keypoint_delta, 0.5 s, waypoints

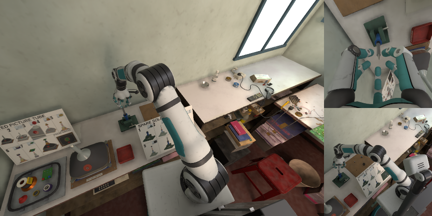R -279 675 593, -15 99 -3, -74 -13 -66, 43, tips 0 -30 146, 27 -9 146, 17 23 146, -17 23 146, -27 -9 146. Base. Camera 942, 0 77 63, 100 0 0

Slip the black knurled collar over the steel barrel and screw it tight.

R604515533513500508507504496t500498500i503499500m502503500r498503500l496498500 B500500500
